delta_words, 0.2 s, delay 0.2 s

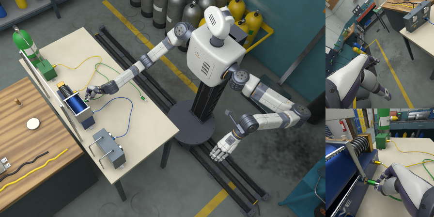R -400 1513 851, -49 76 -42, -65 0 76, 0, tips 15 36 125, 17 56 127, 6 44 74, -10 40 65, -21 39 59. L 370 1249 437, 0 100 0, 76 0 65, 96, tips 15 12 123, 21 -106 124, 4 -106 125, -13 -107 122, -28 -104 102. Base. Camera 1567, 6 88 47, 100 -6 0

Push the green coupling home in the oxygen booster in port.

R left 4 near 5t503527489i504474489m500500495r500500496l501501496 L right 0
